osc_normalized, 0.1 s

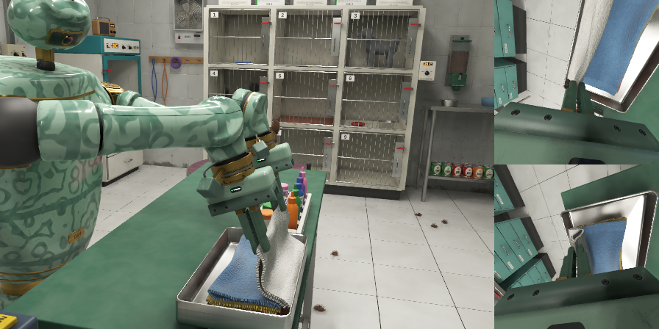R 649 -173 129, 35 2 -94, -93 -5 -35, 5. L 639 24 131, 35 0 -94, -94 -7 -34, 4. Base. Camera 801 -824 430, -26 94 -24, 96 27 3

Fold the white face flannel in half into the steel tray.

[-0.025, 0.002, -0.028, 0.000, 0.000, 0.000, 1.00, -0.026, 0.000, -0.026, 0.000, 0.000, 0.000, 1.00, 0.000, 0.000, 0.000]
